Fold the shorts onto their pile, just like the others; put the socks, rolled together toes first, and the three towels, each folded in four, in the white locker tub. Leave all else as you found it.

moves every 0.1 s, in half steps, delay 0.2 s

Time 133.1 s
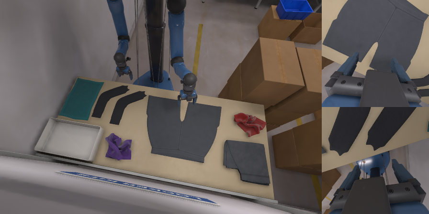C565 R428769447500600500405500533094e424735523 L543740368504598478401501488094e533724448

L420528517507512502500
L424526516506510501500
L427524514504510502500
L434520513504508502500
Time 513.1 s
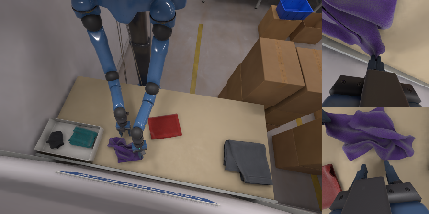C565 R437782325501593463400500496052e413733423 L467781286505587451597507523005e487724392

hold
hold
hold
L500500500501502507500
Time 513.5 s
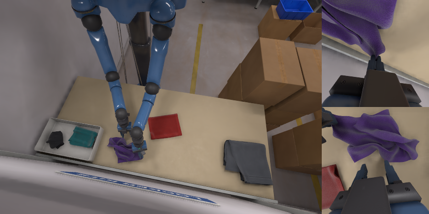C565 R440781323502593463400500495052e414731421 L467781286505587451597507523005e487724392

L500500500502502516500
L502500499503504520500
R502500499500498500500 L502500499503506520500
R511500494499494498500 L502500499504506522500
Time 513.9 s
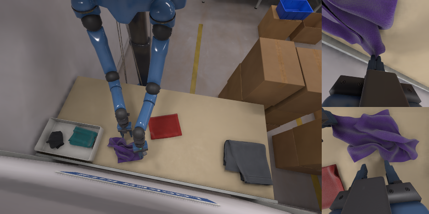C565 R439781323502593463400500495052e414732421 L467781286498588452597514521005e488725392

R521500488497488500497 L500500500504506525500
R528502483497484500500 L502500499504506525500
R532504483497482500500 L502500499504506525500
R532506483494480499500 L500498497503506523500
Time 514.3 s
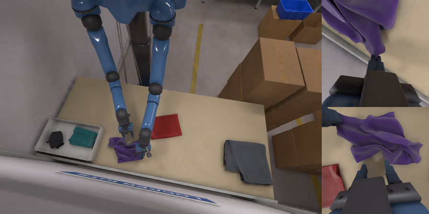C565 R443781321505592462401500488052e414731420 L467781286480587455594530518005e493725391

R532508483494480499497 L502498499503506523500
R533512484497484500500 L500498500503506520500
R535514483497490500500 L500498500502504516500
R533518484499494498500 L500498500502502509500
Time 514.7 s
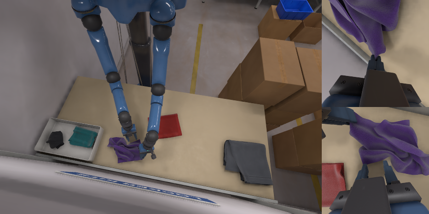C565 R450783317511591460404500474046e417728416 L468781285463583459588546515005e497724389

R529522485 L501500502
R521524491
R513526495
R509526498
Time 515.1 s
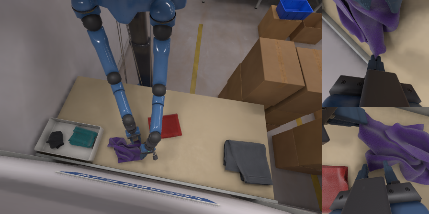C565 R457788313513591460405500470046e420723411 L468781285458582460585550514005e499723388

R503522500
R501514502
hold
hold
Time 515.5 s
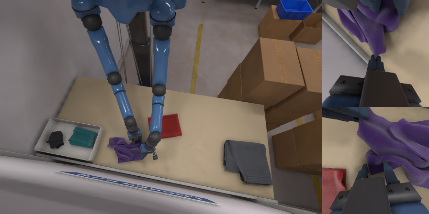C565 R458793313513591460405500470046e422719408 L468781285458582460585550514005e499723388

hold
hold
R500502500
R499504498
R500504497
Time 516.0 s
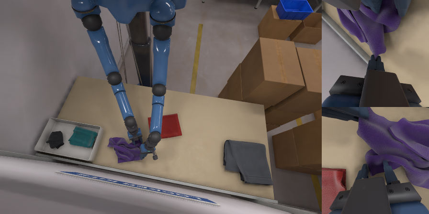C565 R458794313513591460405500470046e422719408 L468781285458582460585550514005e499723388

R500504497
R502504499
hold
hold
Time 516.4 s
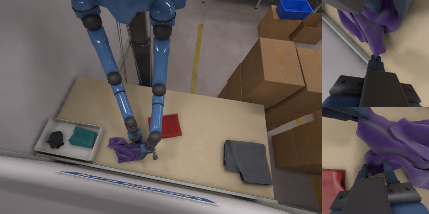C565 R458794312513591460405500470046e423718407 L468781285458582460585550514005e499723388

R500504500
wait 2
R500504500500500500493
hold
R500504500500500500493
hold
R501504502500500500497
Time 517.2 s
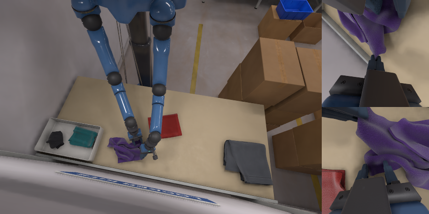C565 R458794312513591460405500470044e423718407 L468781285458582460585550514005e499723388

hold
R501506502
hold
R500504500502500499493
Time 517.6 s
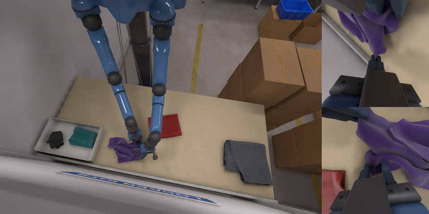C565 R459794312512591459404500470036e423718407 L467781285458582460585550514005e499723388

hold
R500506503500500500497
hold
R501506502500500500493
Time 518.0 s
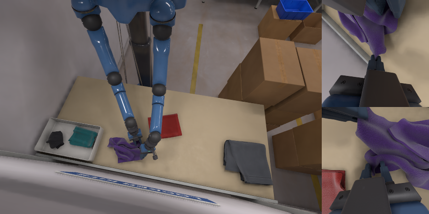C565 R459794312513591460404500471026e423717406 L468781285458582460585550514005e499723388

hold
hold
hold
R500506503502498499493
hold
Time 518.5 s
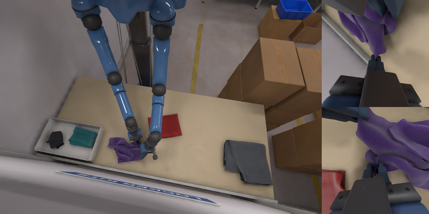C565 R459794312512590459404500471020e423717407 L467781285458582460585550514005e499723388

R498508501500500500494
hold
R500506503503500500497
hold
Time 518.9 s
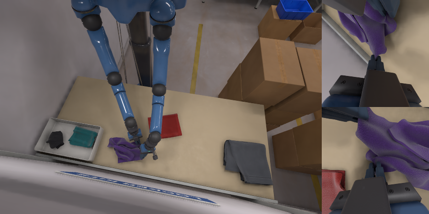C565 R459795312513590459405500470008e423717407 L468781285458582460585550514005e499723388

R500508503500500500500
hold
R500508503500500500497
hold
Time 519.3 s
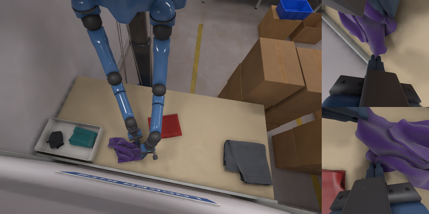C565 R459795312513590459404500470006e423718407 L468781285458582460585550514005e499723388

hold
R494492505501494504500 L502486499503492500500
R486476508500490510500 L504472499504484499500
R483464508499490511500 L506468501505482496500
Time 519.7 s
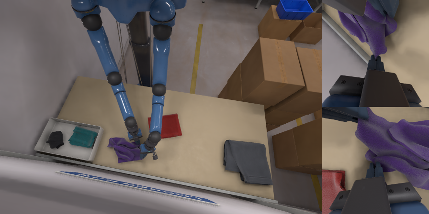C565 R459794312513590459405500470005e423717407 L468781285459582460585550515005e499723388

R485460510497488512500 L505468503506480495500
R482458509497486512500 L505468503508478497500
R481456508497486515500 L506470501508478497500
R479454506498484517500 L506476501508480497500
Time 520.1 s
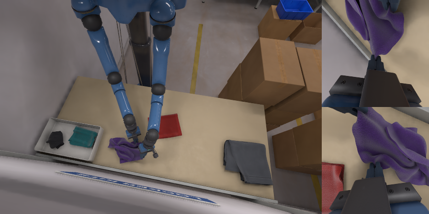C565 R455787314508591459408491461005e421722411 L469774286467585458583547529005e498725390

R478456507496482518500 L506480501508480497500
R475454507496482518500 L507482499506480495500
R475452510498482520500 L504480499506480495500
R473450508496482521500 L504480502509478495500
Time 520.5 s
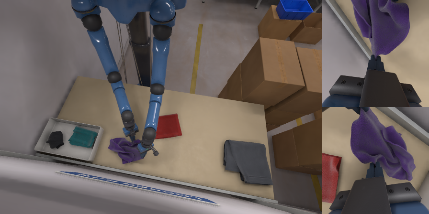C565 R450777316502590457416479451005e420726415 L470769286476588458578543545005e496724389

R472450507495480519500 L504480502508478497500
R471450505494478518500 L502476503502478499500
R468450505491478515500 L499470506497476502500
R467448503489478511500 L497462512492476506500
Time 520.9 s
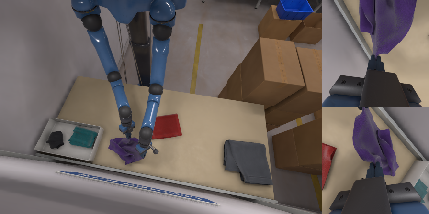C565 R444765317496589454428465440005e418728417 L471764286485590460571538559005e494722388

R466448499489478511500 L495456517489476509500
R464448493486476511500 L494450518487478510500
R461450490487476510500 L492446519487478510500
R462450487487478510500 L489444519487476510500
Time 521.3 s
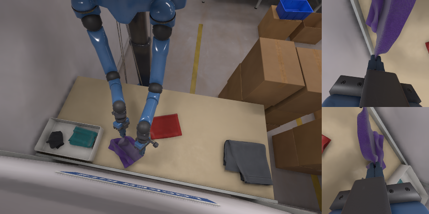C565 R437754317496584446443454432005e415731420 L470755289489587451557546568005e493726392

R463450486487478510500 L488444517489476509500
R466450486486476508500 L488446517488478507500
R470450488486478508500 L487446515486478508500
R473450488488482507500 L489446511486480508500
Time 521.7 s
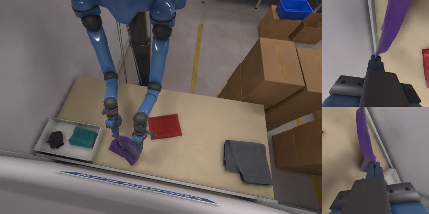C565 R428743314501578438459444428005e411732421 L468743293492581441541556572005e491729397

R476448488487484505500 L490448510488484504500
R476450488488484504500 L490452510490486503500
R479452489488486504500 L489452509488486504500
R480452488488486504500 L491452507488486504500
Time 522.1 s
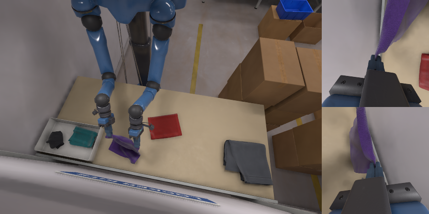C565 R422732312507572431472435429005e407732419 L466731295498574433528565571005e488730399

R483454488490486503500 L489454509490488503500
R483454488490488503500 L489456506490488503500
R484456490490490503500 L489456506490488503500
R486458488490490503500 L489458506490488503500
